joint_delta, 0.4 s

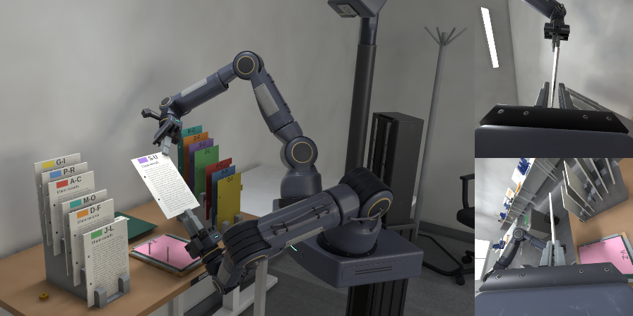R joints 13 26 -21 87 50 82 113, 500 -269 350, 25 83 -50, 44 -55 -71, 3. L joints 11 101 23 88 101 98 -121, 460 -106 199, 44 -56 71, 44 -55 -71, 18. Torso joints 577. Base. Camera 718 1175 746, -29 -92 -27, -95 29 4

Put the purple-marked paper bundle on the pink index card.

R501500500500501501499497 L491493513499512486502482 B500500500
